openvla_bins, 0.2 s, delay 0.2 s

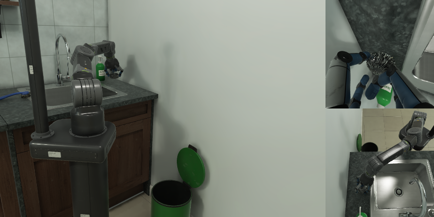R -355 -247 1830, 1 63 77, -99 -8 7, 63, tips 0 -40 146, -21 0 94, 0 39 153, -51 0 147. Camera 1320, 5 -94 -33

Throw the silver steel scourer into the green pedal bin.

128 128 127 128 128 128 80 128 128 128 128 128 128 128 128 128 128 128 128
